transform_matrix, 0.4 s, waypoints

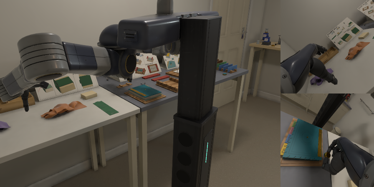R 502 -325 84, -3 3 -100, -79 61 4, 8, tips 18 30 106, 18 62 108, 6 44 65, -10 41 58, -22 41 52. L 472 362 223, 47 -28 -84, -72 43 -55, 96, tips 15 12 123, 21 -106 124, 4 -106 125, -13 -107 122, -28 -104 102. Base. Camera -441 761 583, 57 -73 -38, -79 -61 -2
right matrix: -0.615 -0.788 -0.034 0.502 -0.788 0.615 0.030 -0.325 -0.002 0.045 -0.999 0.084; gripper: 0.008; thumb: 0.018 0.030 0.106; index: 0.018 0.062 0.108; middle: 0.006 0.044 0.065; ring: -0.010 0.041 0.058; little: -0.022 0.041 0.052
left matrix: -0.518 -0.716 0.468 0.472 -0.856 0.434 -0.283 0.362 0.000 -0.547 -0.837 0.223; gripper: 0.096; thumb: 0.015 0.012 0.123; index: 0.021 -0.106 0.124; middle: 0.004 -0.106 0.125; ring: -0.013 -0.107 0.122; little: -0.028 -0.104 0.102
base: 0.000 0.000 0.000

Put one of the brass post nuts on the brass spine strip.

right matrix: -0.312 -0.949 -0.048 0.466 -0.950 0.312 0.016 -0.318 0.000 0.051 -0.999 0.057; gripper: 0.000; thumb: 0.018 0.031 0.105; index: 0.019 0.057 0.106; ring: -0.010 0.041 0.057; little: -0.021 0.040 0.053
left matrix: -0.518 -0.716 0.468 0.472 -0.856 0.433 -0.283 0.362 0.000 -0.547 -0.837 0.223
